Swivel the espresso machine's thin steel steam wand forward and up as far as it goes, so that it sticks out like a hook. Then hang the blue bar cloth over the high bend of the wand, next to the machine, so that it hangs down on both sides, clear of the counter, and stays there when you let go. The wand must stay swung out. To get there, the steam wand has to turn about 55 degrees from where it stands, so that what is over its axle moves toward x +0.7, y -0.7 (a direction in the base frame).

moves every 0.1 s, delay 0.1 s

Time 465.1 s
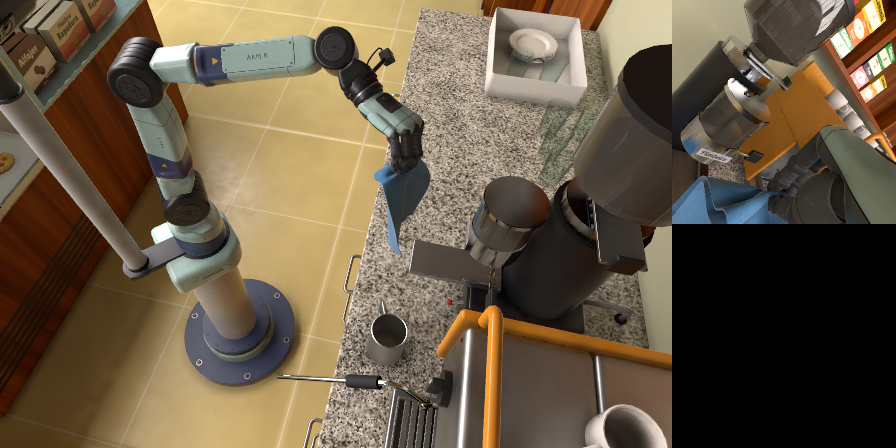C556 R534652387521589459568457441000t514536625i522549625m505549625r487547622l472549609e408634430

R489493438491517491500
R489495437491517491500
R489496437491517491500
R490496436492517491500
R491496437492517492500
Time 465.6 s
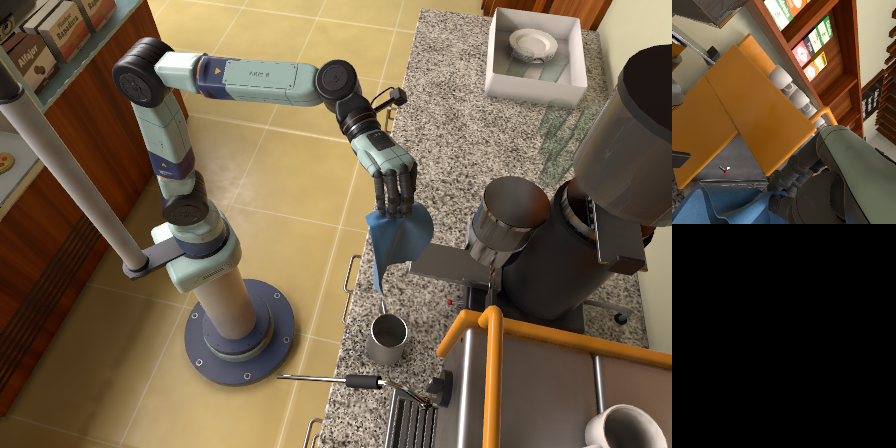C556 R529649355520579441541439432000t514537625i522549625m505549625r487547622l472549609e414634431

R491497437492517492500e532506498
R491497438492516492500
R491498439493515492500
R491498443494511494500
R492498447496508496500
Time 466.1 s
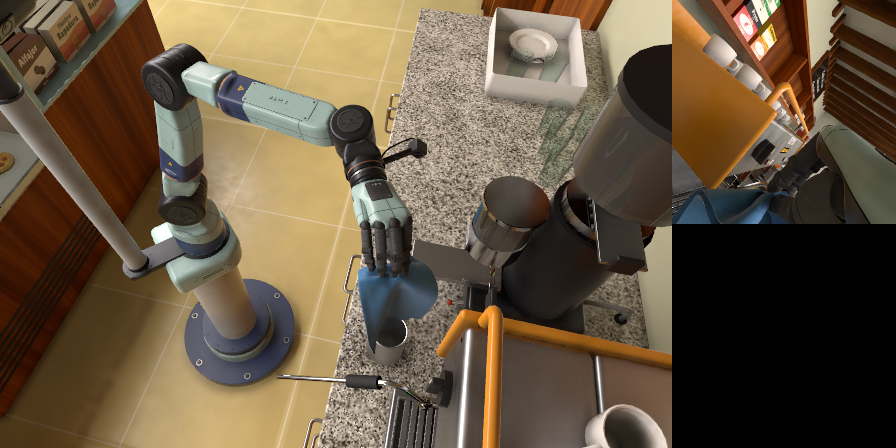C556 R525647329513570430518429432000t514537625i522549625m505549625r487547622l472549609e426637430

R492498451
R493499455499502499500
R492499457
R492499458
R492499458
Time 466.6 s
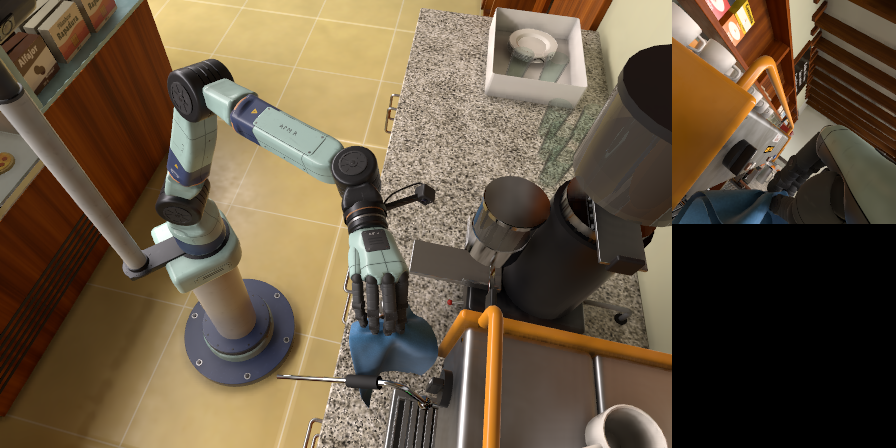C556 R521646307511567427510426433000t513537625i522549625m505550625r487547622l472549609e437640424

R492501459
R493503461
R493505463
R493508465
R493510466
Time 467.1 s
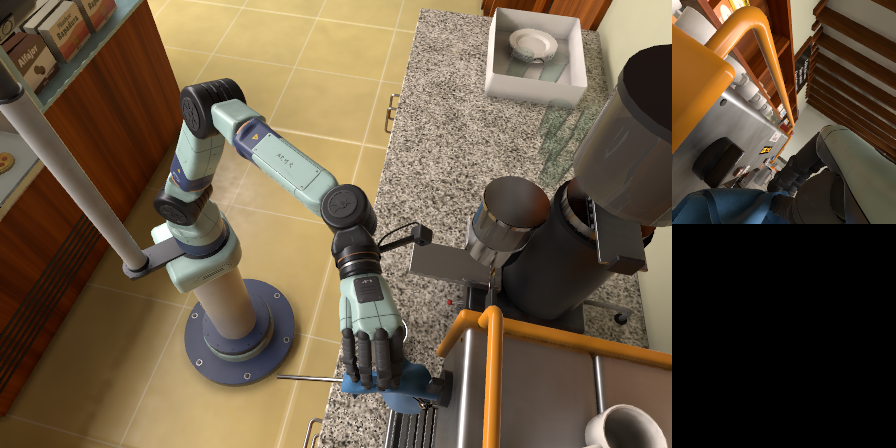C556 R518648287511567427510426433000t513537625i522549625m505550625r487547622l472549609e444644414

R493511469
R494511472
R496507482
hold
hold
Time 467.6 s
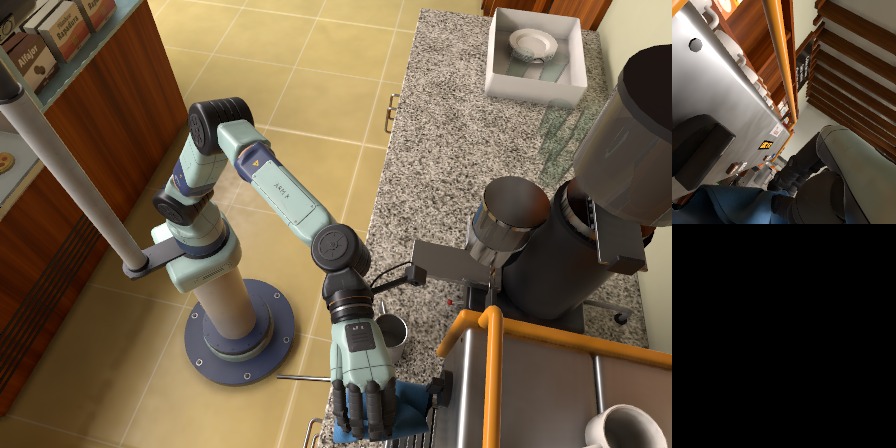C556 R515652275511567427510426433000t513537625i522549625m505550625r487547622l472549609e447647407

hold
hold
Rt504527489i497488495m500496497r500504500l499503501
R500499500t502506497i499505501m499510500r499516501l498512502
Rt502484500i500520501m499519501r500524501l499524501
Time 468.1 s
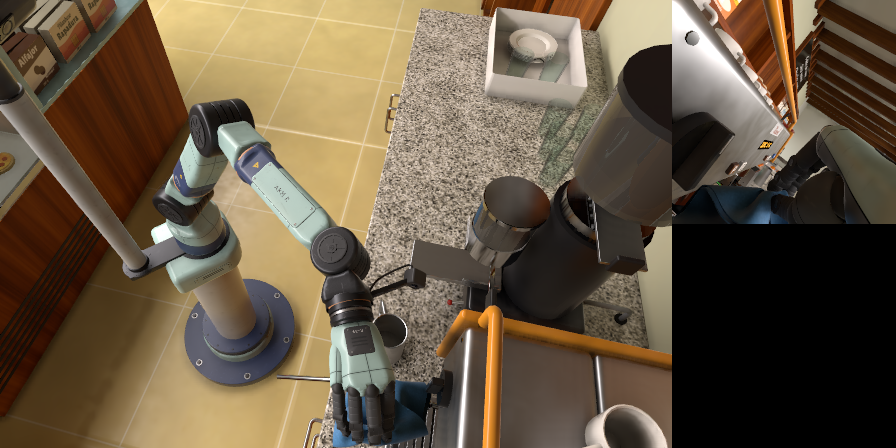C556 R515652275511567427510426434000t513537625i522549625m505550625r487547622l472550609e447647407

Rt502479500i501527500m500522501r500523501l501525499
Rt501476501i500525498m500516500r501513499l501515499
R499498500t500488500i500514498m500512499r501508499l501509499
R496490501t500496500r501506499l501505499
R490481504m500504500
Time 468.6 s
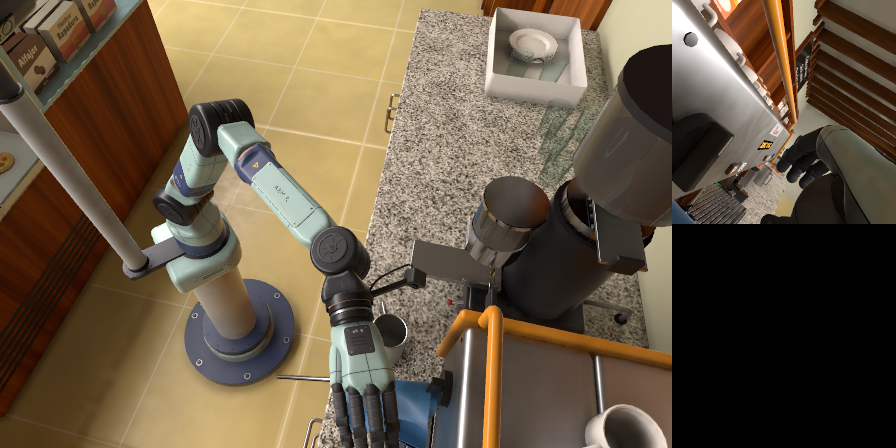C556 R515651275511567427510426434045t515516625i521577625m504574625r487574622l472577610e447647407

R482475514t500501500
R474474525
R469479538
R465484545
R465488549
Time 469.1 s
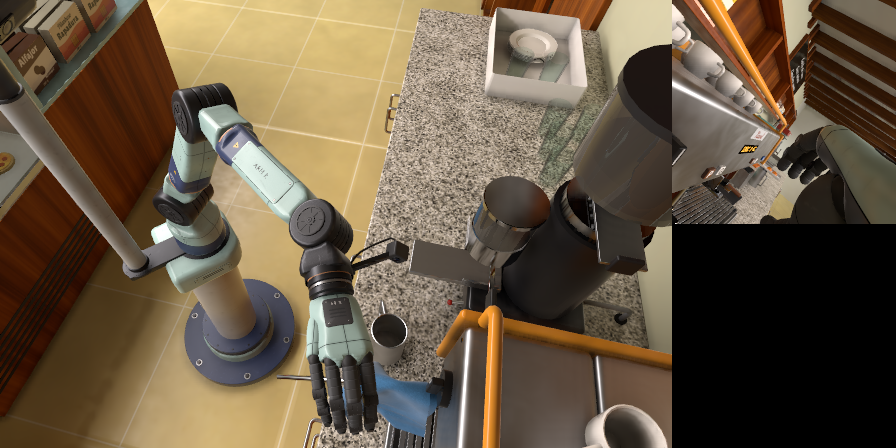C556 R505641285511567426510426434047t515516625i521578625m504578625r488578622l473580609e433639418

R466490546500500500500
R472492539
R478494530
R487496518
hold
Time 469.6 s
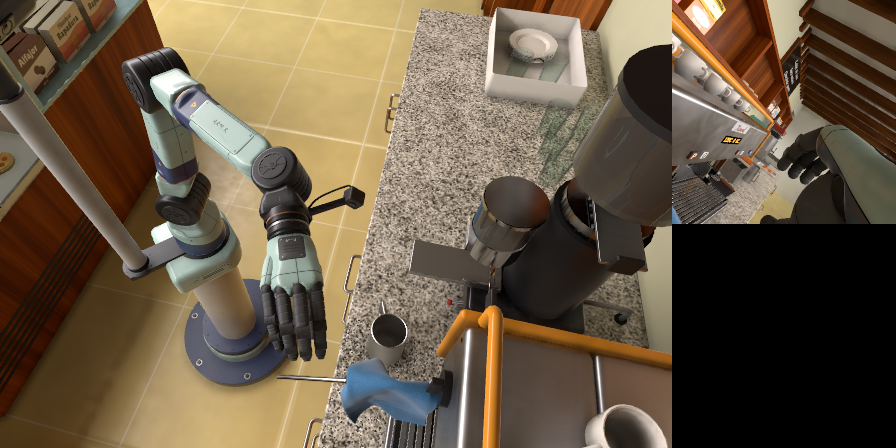C556 R492637303511567426510425434047t515516625i521578625m504578625r488578622l473580609e413634427

hold
hold
hold
hold
hold
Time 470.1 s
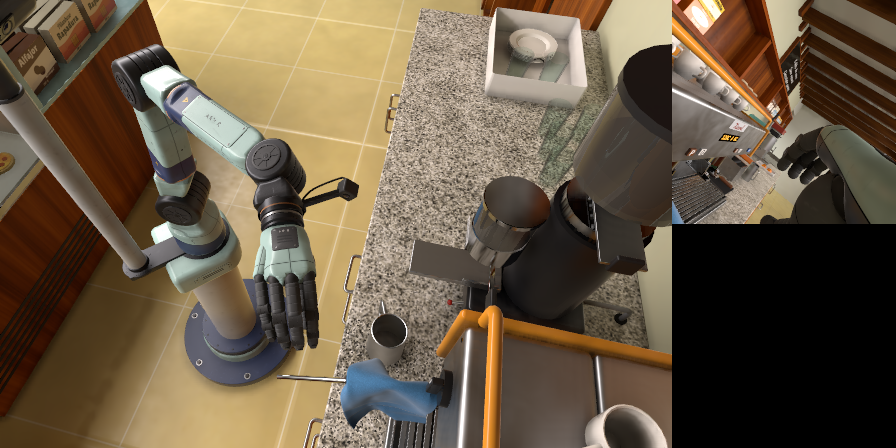C556 R491637304511567426510426434047t515516625i521578625m504578625r488578622l473580609e412634427

hold
hold
hold
hold
hold
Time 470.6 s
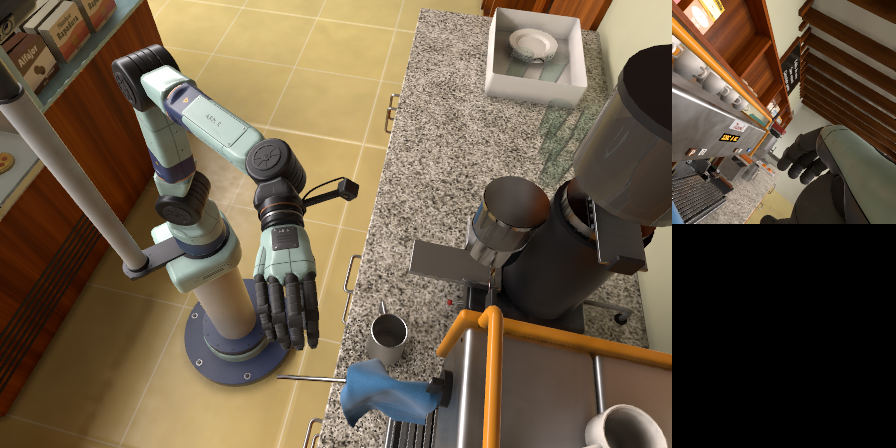C556 R491637304511567426510426434047t515516625i521578625m504578625r488578622l473580609e412634427

hold
hold
hold
hold
hold
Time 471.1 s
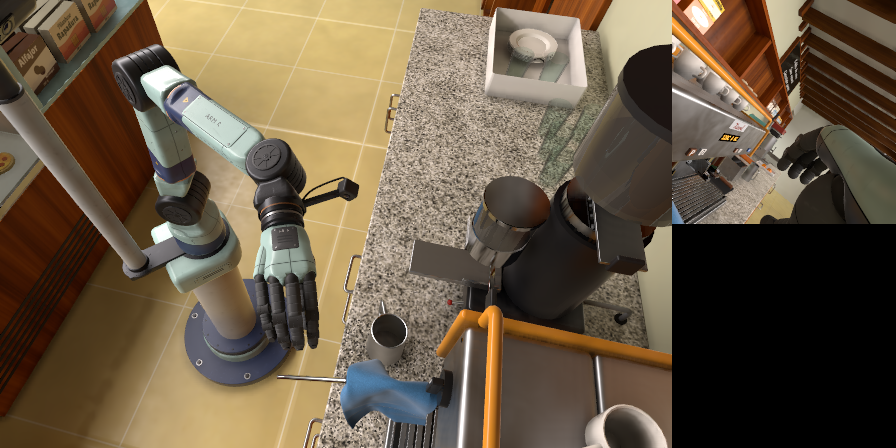C556 R491637304511567426510426434047t515516625i521578625m504578625r488578622l473580609e412634427

hold
hold
hold
hold
hold
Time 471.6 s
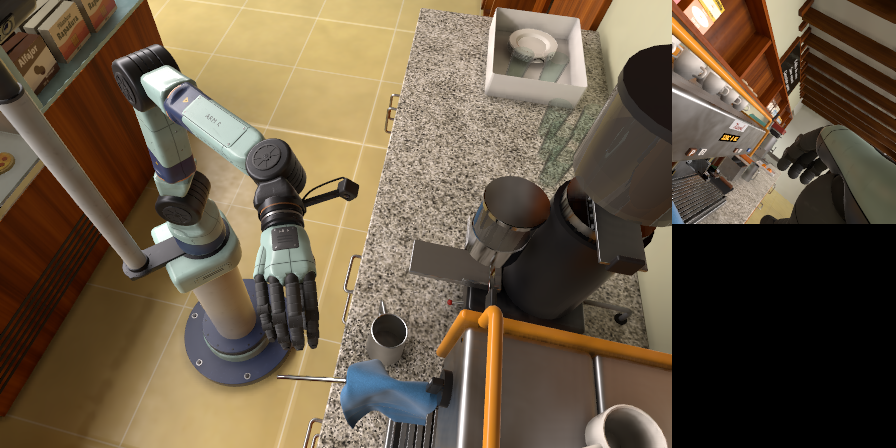C556 R491637304511567426510426434047t515516625i521578625m504578625r488578622l473580609e412634427

done
